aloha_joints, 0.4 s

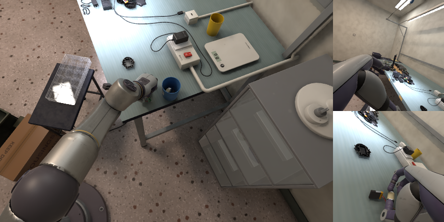R joints -3 66 70 -81 19 67, 768 -176 758, 5 -5 -100, 100 2 4, 2, tips 17 33 113, 25 69 115, 6 33 88, -11 29 78. L joints -47 14 142 69 -73 11, 427 120 1053, 80 -32 -52, -52 -79 -33, 106, tips 17 12 136, 28 -115 137, 6 -116 138, -18 -116 134. Camera 470 -388 1456, 36 13 -92, 48 -87 6
[-0.824, 0.237, 2.472, 1.201, -1.267, 0.199, 1.00, 0.017, 0.012, 0.136, 0.028, -0.115, 0.137, 0.006, -0.116, 0.138, -0.018, -0.116, 0.134, -0.052, 1.158, 1.216, -1.422, 0.330, 1.174, 0.02, 0.017, 0.033, 0.113, 0.025, 0.069, 0.115, 0.006, 0.033, 0.088, -0.011, 0.029, 0.078]

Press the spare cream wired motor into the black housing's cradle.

[-0.824, 0.237, 2.472, 1.201, -1.267, 0.199, 1.00, 0.017, 0.012, 0.136, 0.028, -0.115, 0.137, 0.005, -0.116, 0.138, -0.018, -0.116, 0.134, -0.059, 1.172, 1.160, -1.157, 0.301, 0.966, 0.00, 0.016, 0.033, 0.112, 0.025, 0.067, 0.114, 0.005, 0.033, 0.087, -0.011, 0.029, 0.078]
